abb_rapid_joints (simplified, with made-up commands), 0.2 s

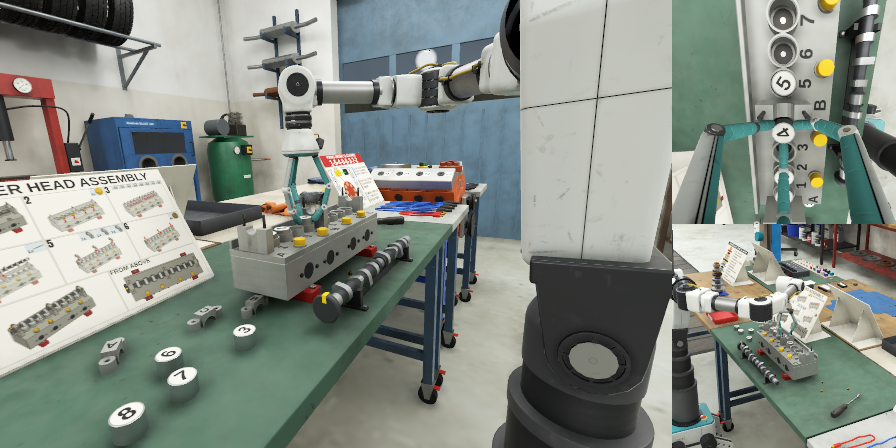R joints 95 54 -91 98 -89 91 71, 525 -231 922, 0 -1 -100, -89 46 0, 32, tips 0 -22 199, 18 11 199, -21 11 199. Torso joints 318. Base. Camera 49 368 1083, 53 -82 -23, -84 -54 -4
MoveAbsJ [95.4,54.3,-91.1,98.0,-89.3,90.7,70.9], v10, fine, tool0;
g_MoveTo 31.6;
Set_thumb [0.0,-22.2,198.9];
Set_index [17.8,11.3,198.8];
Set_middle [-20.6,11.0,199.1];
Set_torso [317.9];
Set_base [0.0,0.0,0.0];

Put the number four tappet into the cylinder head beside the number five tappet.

MoveAbsJ [95.3,54.4,-91.0,98.1,-89.3,90.6,70.8], v10, fine, tool0;
g_MoveTo 34.3;
Set_thumb [0.0,-24.2,198.9];
Set_index [19.6,11.7,198.7];
Set_middle [-20.7,11.6,198.9];
Set_base [0.0,0.1,0.0];
